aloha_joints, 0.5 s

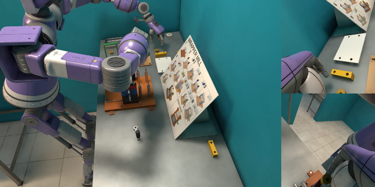R joints 106 26 -97 103 115 -103 -121, 338 -79 168, -1 0 -100, -94 -35 1, 9, tips 16 29 124, 15 63 126, 7 44 63, -10 42 56. L joints 98 59 -103 67 126 -37 -54, 564 362 72, 0 0 -100, -76 65 0, 36, tips 15 -12 125, 15 -82 126, 6 -43 74, -10 -40 66. Torso joints 468. Base. Camera 408 -871 878, 1 70 -71, 99 -9 -7
[1.718, 1.033, -1.802, 1.164, 2.204, -0.644, -0.950, 0.37, 0.015, -0.012, 0.125, 0.015, -0.082, 0.126, 0.006, -0.043, 0.074, -0.010, -0.040, 0.066, 1.848, 0.446, -1.686, 1.789, 2.008, -1.790, -2.120, 0.10, 0.016, 0.029, 0.124, 0.015, 0.063, 0.126, 0.007, 0.044, 0.063, -0.010, 0.042, 0.056, 0.468, 0.000, 0.000, 0.000]

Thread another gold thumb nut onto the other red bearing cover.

[1.718, 1.032, -1.802, 1.162, 2.204, -0.645, -0.950, 0.37, 0.015, -0.012, 0.125, 0.015, -0.082, 0.126, 0.006, -0.044, 0.074, -0.010, -0.041, 0.065, 1.827, 0.442, -1.695, 1.779, 1.985, -1.779, -2.131, 0.00, 0.017, 0.047, 0.119, 0.018, 0.046, 0.120, 0.007, 0.044, 0.063, -0.010, 0.042, 0.056, 0.468, 0.000, 0.000, 0.000]
